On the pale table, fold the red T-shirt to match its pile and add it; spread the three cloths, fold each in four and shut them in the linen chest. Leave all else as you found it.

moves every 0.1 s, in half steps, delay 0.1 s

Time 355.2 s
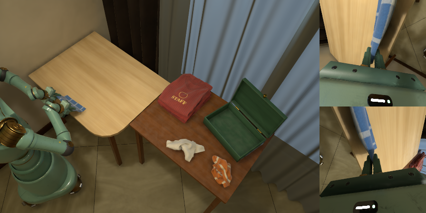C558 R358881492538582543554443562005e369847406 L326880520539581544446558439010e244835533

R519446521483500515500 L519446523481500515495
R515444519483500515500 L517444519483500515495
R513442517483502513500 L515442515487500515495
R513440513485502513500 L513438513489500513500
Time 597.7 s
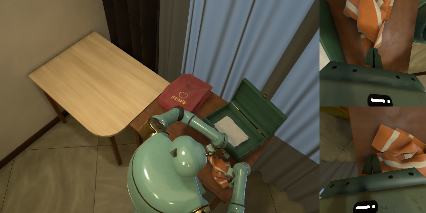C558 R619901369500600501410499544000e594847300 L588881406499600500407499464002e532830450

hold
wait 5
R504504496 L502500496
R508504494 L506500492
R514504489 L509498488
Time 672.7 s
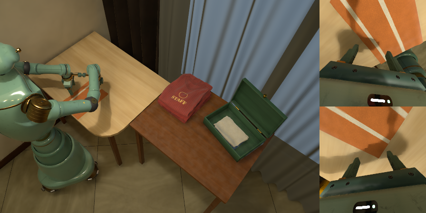C558 R396881532499600501502500600079e401820460 L348881534500600499498499400079e276836544

R505494488500534500500 L520494535500534500500
R504494490500534500494 L522494533500534500497
R502496490498536500500 L524494535500534498500
R502496490498536500500 L526496537500534498497
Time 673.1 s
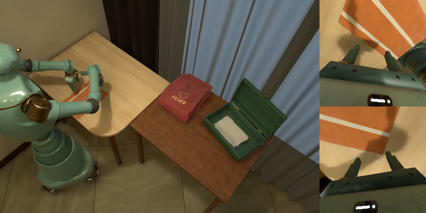C558 R397880530500600501531499595073e403821457 L353880542500600499470499405073e281832548

R500496490500534500500 L526496537502534500500
R498496490500534500494 L528496539502536500497
R498496490500534502500 L530496539500536498500
R498496492500534502500 L530496539500534498500
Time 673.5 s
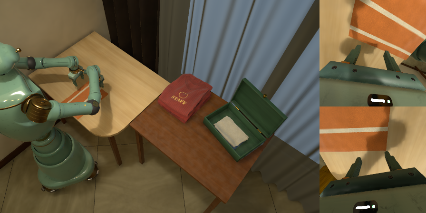C558 R397879528499600501555499584067e404821455 L359879551499600499445499416067e287829550

R496498494498526500500 L523498531500526498500
R496500494498518500500 L515498521502518500500
L509498512
hold
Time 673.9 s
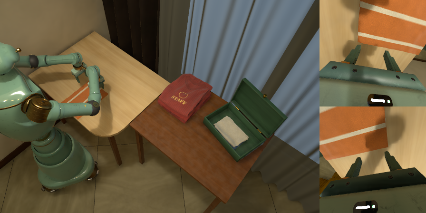C558 R396879527499600500566500575067e404822455 L363879556499600499434499425067e290827551

L500498498500500498500
R500498500
L498500500
B499500500
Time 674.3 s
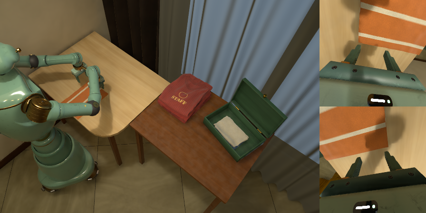C558 R396879527499600500566500575067e404822454 L363879556500600499434500425067e291827551

B492500500
B479500500
B465500501
B453500501
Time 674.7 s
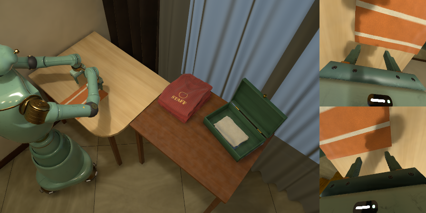C558 R391879521499600500566501575067e398822448 L357879550500600499434499425067e285827544

B445500501
B441500501
B444500501
B449500501
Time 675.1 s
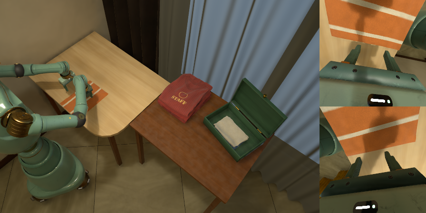C558 R374879502499600500566500575067e382822430 L340879532500600499434500425067e268827526

B460500501
B474500501
B488500500
hold
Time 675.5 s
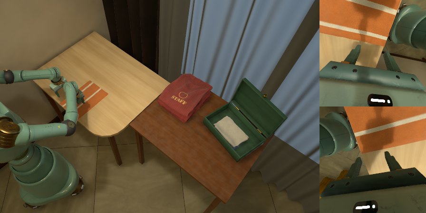C558 R365878493500600501566500576067e375822422 L332879523500600500434500425067e260827518

hold
hold
hold
hold
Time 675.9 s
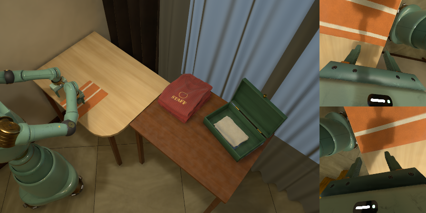C558 R366879494499600500566500575067e374822422 L332879523500600499434500425067e260827517

hold
R498500496504500496500 L498500496504500496500
R492500492510500492500 L496500490510500492500
R487500489517500485500 L493500484517500485500
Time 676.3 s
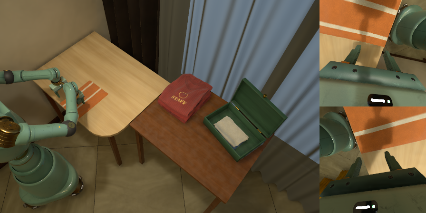C558 R366879493501600502566497575067e374822421 L332879522502600501434502425067e259827517

R485502485521502479500 L491502480523500481500
R483504485523502479500 L491504480525500479500
R485506487525500479500 L491506482525500479500
R487508487525500479500 L491508482525500479500
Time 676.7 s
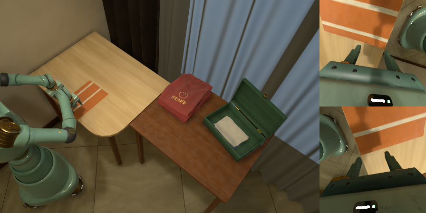C558 R362880490518596521564473572067e375827410 L330880518518596520437527428067e249833515

R487510487525500479500 L491508482525500479500
R487510487525500477500 L493508484525502479500
R487510489523500477500 L493510486525502479500
R490514490523502479500 L491512488523500481500
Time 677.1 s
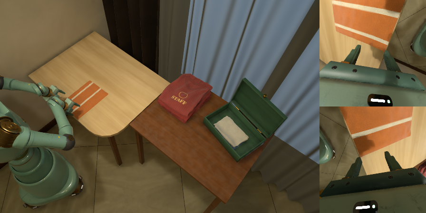C558 R360882488531588536558453566067e374831404 L329882515531588536442547434067e242835513

R492516490521502481500 L491516488521500481500
R491524488519500483500 L491524488519500481500
R492532490519500483500 L492532490519500483500
R492540490519500483500 L492540490519500485500
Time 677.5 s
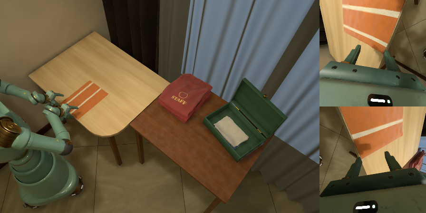C558 R357887486544575549550434556067e369835397 L327887513544575550451566444067e235839509

R494544492517500485500 L494544492517500485500
R494538492513498487500 L494538494513500487500
R496526496510498492500 L494526496510500492500
L498512498
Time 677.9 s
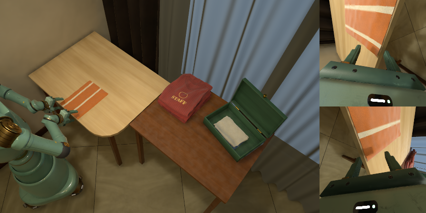C558 R356895484550565557543424549067e366838395 L326895511550565557457576451067e233841505

R500502498 L500504498
L500500500
R500500500
hold
hold
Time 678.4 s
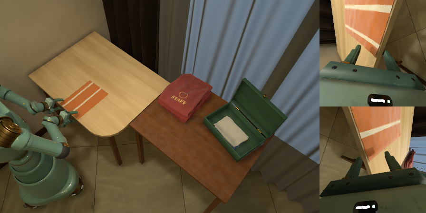C558 R356896484551564557543424548067e365838395 L326896511550565558457576452067e233841505

R500506500 L502506500
R500516498 L504516500500502500500
R500526498 L506524500
R500532498 L506530502
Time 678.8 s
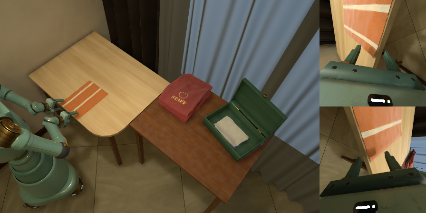C558 R356899484551564557543424548067e365839395 L326899511551565557457576452067e234841505

R500530500 L506530502500500498500
R500526500e494502510 L504524502
R500518500e498500510 L502516502
R500510500 L502512502
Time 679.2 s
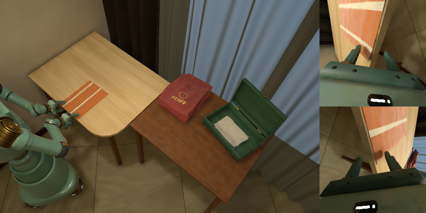C558 R356905484551564557542423548067e363839397 L328905512551564557458577452067e237842503

hold
R500500500
hold
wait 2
R500502500 L498502500
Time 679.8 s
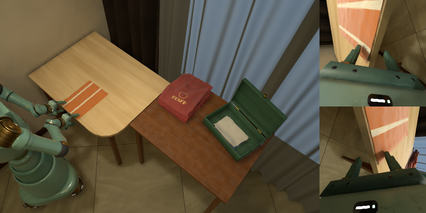C558 R357905484551564557543424548067e363839397 L328905512551564557458577452067e237842503

R500504500 L498504500
R500506500 L500506500
R500506500 L500506498
R500506500 L500506498
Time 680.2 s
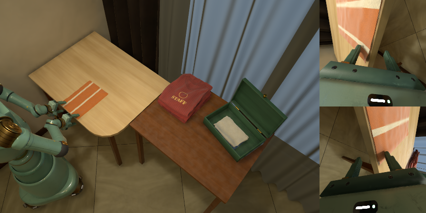C558 R357907484551564557543424548067e363839398 L328906512551564557458577452067e237842503

R498506500 L500506500
hold
L500500500
hold
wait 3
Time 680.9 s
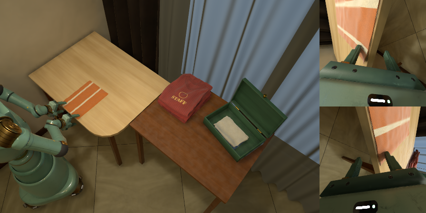C558 R357907484551564557543423548067e362840398 L328907512551564557458577452067e237842503

hold
L498502498
hold
hold
L500500500
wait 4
R500502500
hold
hold
R498502496 L498500496
R496500492 L494500494e500498504
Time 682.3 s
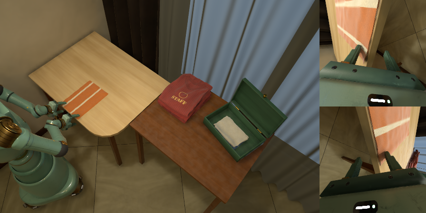C558 R357908484551564558542423548067e362840398 L328907512551564557458577452067e237842502

R491500488500502500500 L490500490
R487502487 L487500487
R485500485500500500500 L485500485
R485500485 L487500485
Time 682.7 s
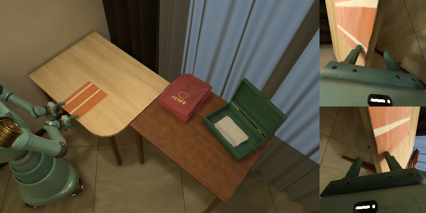C558 R355908483551564557543423548067e361840396 L326907510551564557458577452067e236842503

R489502488 L489500486
R494502492 L494500492
R496500494 L496500496
hold
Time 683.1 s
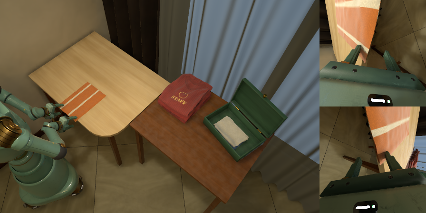C558 R352908480551564558542423548067e360841394 L323907507551564557458577452067e234843501

hold
hold
R504496504500500500497 L504498504502500500497
R508492508502500498491 L508494508504500498500
R515490513506500496500 L515488513506500496493
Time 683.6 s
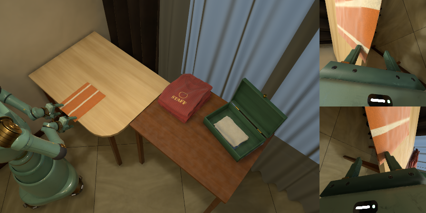C558 R353907480551564558542423548065e361841394 L323907508551564558458577453065e234843501

R517488515506500494489 L517486517508500494483
R515486515506500494500 L515488515508500494500
R511490514506500496486 L511490512506500496486
R504488506 L504490504
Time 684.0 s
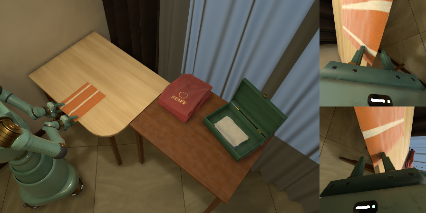C558 R356905483554559560539420545047e361841395 L327905511554559561461581457047e236843501

R498488498502500500489e508496500 L496488498500500500489
R496488494 L494486494
R496488494500500500490 L496488496502500498490
R496490494 L496490494
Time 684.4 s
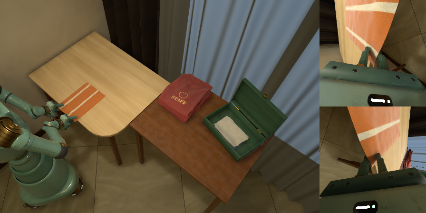C558 R356902483554558561539418543012e363840395 L326902510554558561461581457014e234843502

R494492494500500498488 L498492496500500500493
R494496494 L496496494500500500487
R494502494 L496500496
L494506494
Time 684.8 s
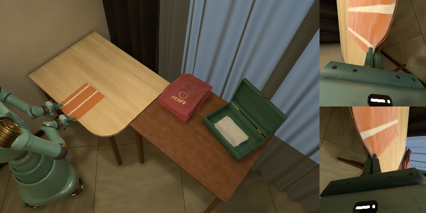C558 R355901482555557561538418543003e362840394 L326900510555557562462582458003e234843502

R498502498
hold
hold
hold
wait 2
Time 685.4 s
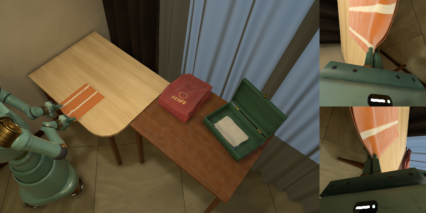C558 R354901482555557561538418543003e362840394 L326900509555556562463583458003e233843501

R498494498496500504500 L496500496496500504500
R498486498494500506500 L494494494492500508500
R498478498492500508500 L494486494488500511500
R498472498488500511500 L492476494487500513500e495492516
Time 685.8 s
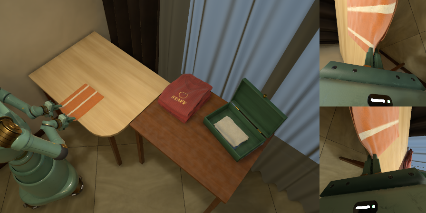C558 R354898481552562559541421546003e364840393 L325899508552562559459579454003e232842502

R498468496486500511500 L492470492487500513500e497492516
R498468498486500511500 L494468494487500513500
R498466496485500515500 L496466496483498515500
R496462496481500517500 L496464496481498517500
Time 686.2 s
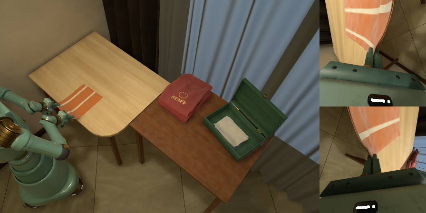C558 R353892481547571553547429553003e366838392 L323893507547571553453570447003e232841505

R496456494477500519500 L496458494479500519500
R496454494477502521500e513488517 L496454494477500521500
R496452494477502521500 L496450494477500521500
R494450494477500519500 L496450494477500521500
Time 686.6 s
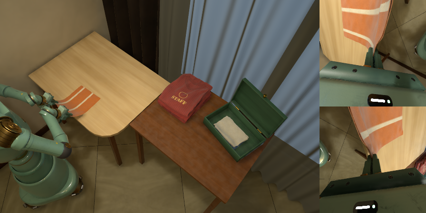C558 R352882479534586539557449564003e369835395 L322882506534586538443551436003e234840506

R494454494475500519500 L496454494477498521500
R496458494475500521500 L496458494477498523500
R494468496477500521500 L496468496477500521500e542498496
R496476496477500521500 L498476496477500521500
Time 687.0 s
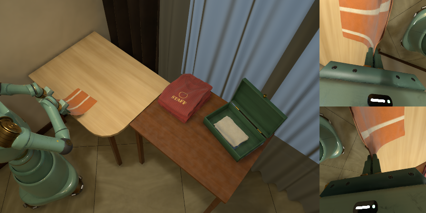C558 R351873478522594525562467571003e370834399 L321874505521595524437532429003e240841504

R500488502479500517500 L502486500481500519500
R508494510483500515500 L508494510485500515500
R521500523487502513500 L519500523487498513500
R530500535488500511500 L530500535486498511500
